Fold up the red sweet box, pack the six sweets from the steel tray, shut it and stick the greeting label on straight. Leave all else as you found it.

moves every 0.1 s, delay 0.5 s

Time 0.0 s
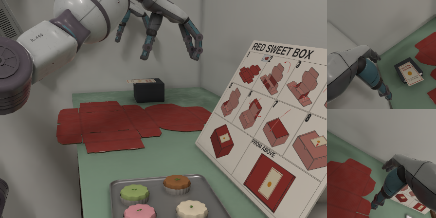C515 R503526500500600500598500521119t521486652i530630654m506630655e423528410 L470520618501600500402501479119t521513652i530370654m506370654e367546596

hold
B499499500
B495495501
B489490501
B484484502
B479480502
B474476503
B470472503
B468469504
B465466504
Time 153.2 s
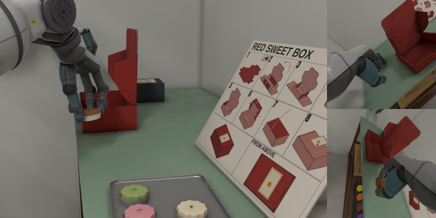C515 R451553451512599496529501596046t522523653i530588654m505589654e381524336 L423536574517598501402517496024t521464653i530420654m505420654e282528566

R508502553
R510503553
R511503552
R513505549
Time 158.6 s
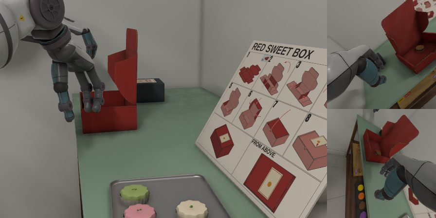C515 R452552446511599495538500593064t522516653i530600655m506600654e378524332 L423537574517598501402517496024t521464653i530420654m505420654e282528566

R534504458501510501500
R534504459502510500500
R534504458502510500500
R534504458501510501500
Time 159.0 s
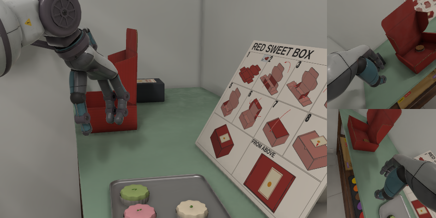C515 R466554428508600496552499585064t522516653i530600655m506600654e376521325 L423536574517598501402517496024t521464653i530420654m505420654e282528566

R535503459501511501500
R534504460501511501500
R534505459501510501500
R534504459501510500500
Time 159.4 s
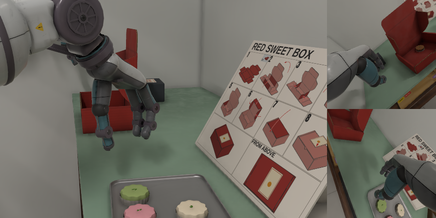C515 R481556411506600498564498577064t522516653i530600655m506600654e376517320 L423536574517598501402517496024t521464653i530420654m505420654e282528566

R532503461501510500500
R519503476
R506501493500502500500
R500500501
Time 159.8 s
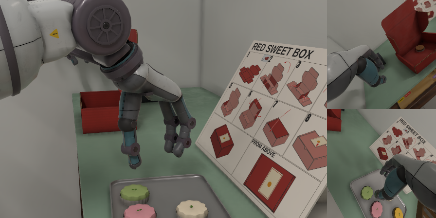C515 R496558393503600500575498566064t522516653i530600655m506600654e379514319 L423536574517598501402517496024t521464653i530420654m505420654e282528566

hold
R500503501
R500518501500500499500
R500531502
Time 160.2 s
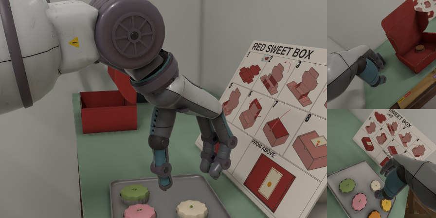C515 R509559378501600502583498556064t522516653i530600655m506600654e383512320 L423536574517598501402517496024t521464653i530420654m505420654e282528566

R500532502
R501522501t500502500i500498500m500498500
R500513500t500506500i500495500m500495500
R499508500
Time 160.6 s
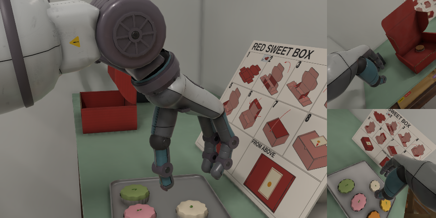C515 R509559378502600501583498555064t522516653i530600655m506600654e383512320 L423536574517598501402517496024t521464653i530420654m505420654e282528566

R500506500t500503500i500498500m500499500
R500506500t499500500i500499500m500499500
R500504500t500501500i500499500
Rt500504500i500496500m500498500
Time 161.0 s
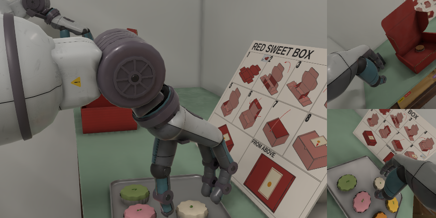C515 R509571379502600502583497555064t522516653i530600655m506600654e381515323 L423536574517598501402517496024t521464653i530420654m505420654e282528566

Rt500502500i500498500m500498500
Rt500505500i500495500m500495500
Rt500507500i500493500m500492500
Rt500510500i500490500m500490500
